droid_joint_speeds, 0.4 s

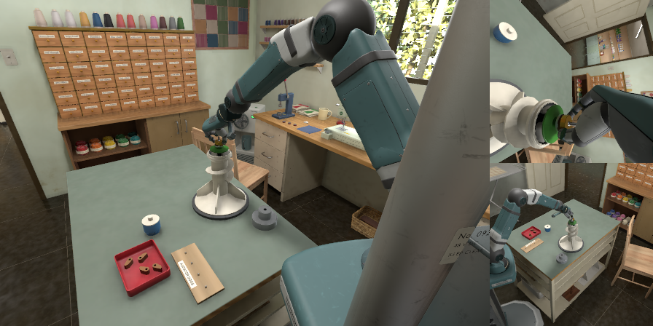R joints -25 32 94 6 -47, 675 273 282, 48 -26 -84, 48 88 0, 13, tips 15 27 125, 15 67 126, 6 43 74. Torso joints 693. Base. Camera -176 328 635, 87 -16 -46, -17 -99 2

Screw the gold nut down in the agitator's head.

[0.02, 0.05, -0.14, 0.22, 0.30, 1.00, 0.005, 0.045, -0.026, 0.008, -0.042, -0.031, 0.000, 0.000, -0.008, 0.000, 0.000, 0.000, 0.000]
